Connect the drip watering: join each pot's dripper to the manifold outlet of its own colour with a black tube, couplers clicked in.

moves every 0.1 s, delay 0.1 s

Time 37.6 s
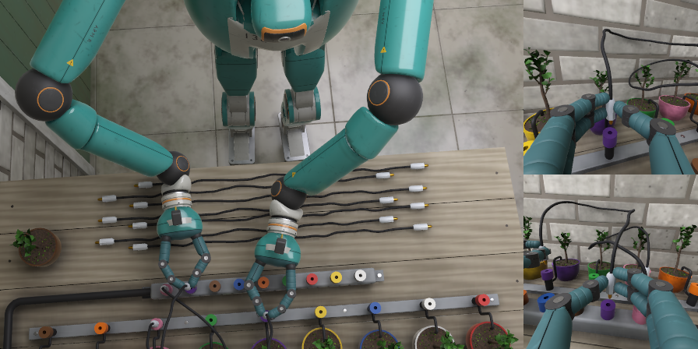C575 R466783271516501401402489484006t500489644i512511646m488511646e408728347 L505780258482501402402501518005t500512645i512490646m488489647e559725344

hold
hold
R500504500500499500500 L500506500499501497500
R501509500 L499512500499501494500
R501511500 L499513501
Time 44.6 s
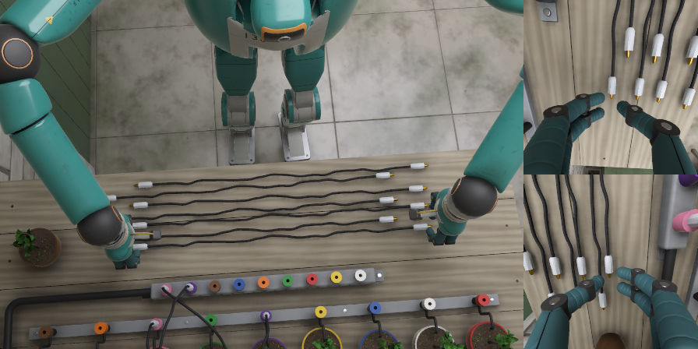C575 R439794290500600499507499400016t500482646i512516647m488516646e411693344 L592792302500600499492501600016t500517646i512484646m488484647e616691359

R535515498501500499500e524509486
R521515499
R507514499
R500510501
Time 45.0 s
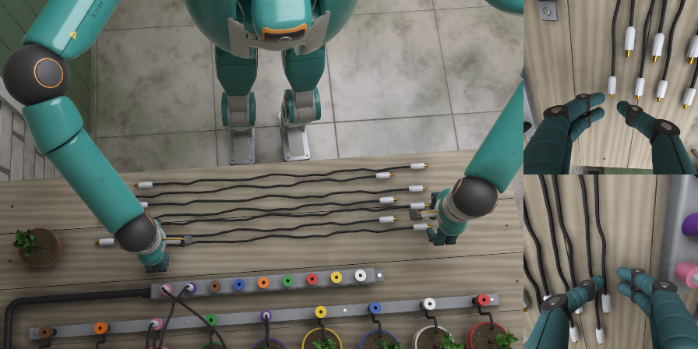C575 R449801289501600501507501400016t500483646i512516647m488516646e418697340 L592792302500600499492501600016t500517646i512484646m488484647e616691359

R499503502 L498502499
R498502505 L489509498
R495502506 L481516497501500500500
R490502504 L485516498
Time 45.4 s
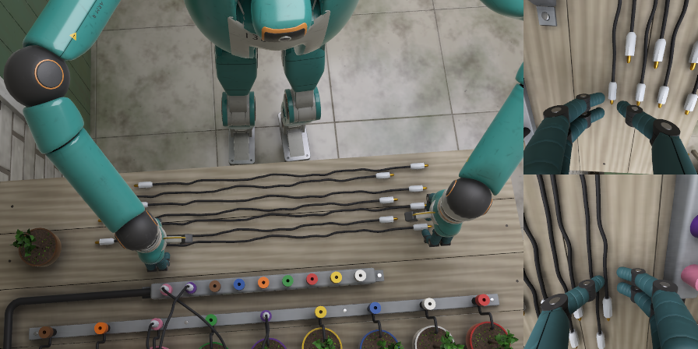C575 R449801290501600500507500400016t500483645i512516647m488516646e417697340 L588796302500600500492500600016t500517646i512484646m488484647e613693357

R486502501 L494513499
R483502500 L500510500
R482502500i500501500 L500509500
R482503500 L500508500
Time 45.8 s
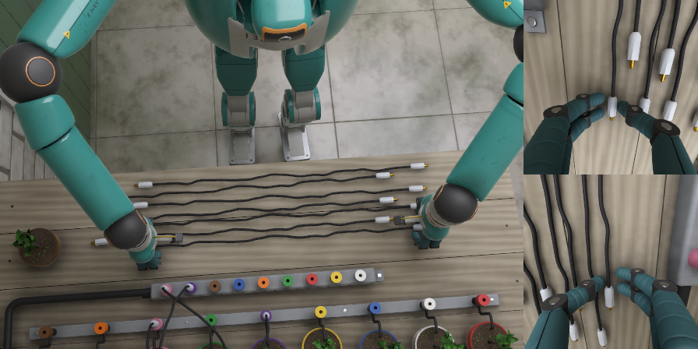C575 R443801290501600500507500400015t500483645i512515646m488515646e413697342 L587801302500600500492500600016t500517646i512484646m488484647e611696355

R485503499m500501500 L499506500
R490503500m500501501 L500504500
Ri500501501
Rm500501501
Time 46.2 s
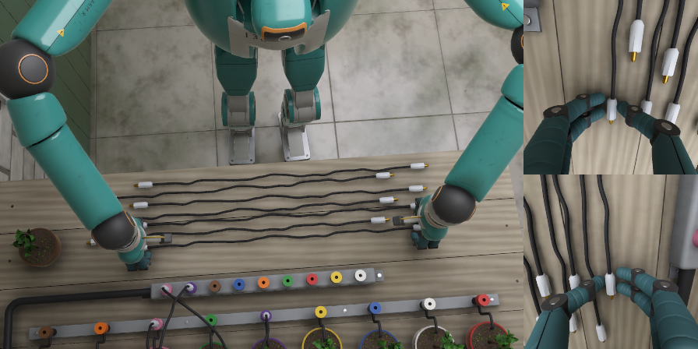C575 R439801290501600500507500400015t500483645i512515646m488515646e412698343 L587802302500600500492500600015t500517645i512484646m488484647e611697355

Rt500499501
Rt500503501i500497501m500497501 Li500504500m500504500
Rt500504500i500495500m500496500 L500502499m500505500
Rt500505500m500495500 Li500504500m500505500
R498503500t500506500i500494500m500494500 Li500505500m500505500
R498503500t500501500i500495500m500499500 Lm500505500
